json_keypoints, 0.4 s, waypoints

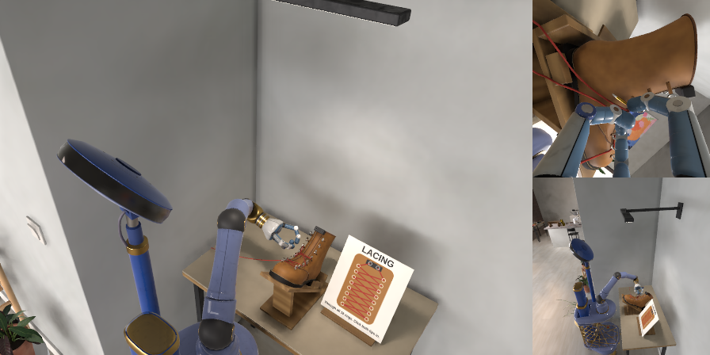R 530 30 990, 5 -95 -32, 0 -32 95, 15, tips 0 11 119, 15 9 132, -15 9 132. Base. Camera -517 -618 2174, 65 50 -57, 62 -79 2
{"arm": {"points": [523.7, 144.1, 1028.5, 529.5, 35.9, 974.1, 529.6, 24.9, 1006.9], "thumb": [0.0, 10.5, 118.6], "index": [15.4, 8.6, 132.2], "middle": [-15.2, 9.2, 132.2]}, "base": [0.0, 0.0, 0.000]}

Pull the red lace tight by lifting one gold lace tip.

{"arm": {"points": [523.7, 144.1, 1028.5, 529.5, 37.0, 970.7, 529.7, 23.8, 1010.3], "thumb": [0.0, 22.4, 105.5], "index": [15.3, 8.6, 132.2], "middle": [-15.2, 9.2, 132.3]}, "base": [0.0, 0.1, 0.000]}
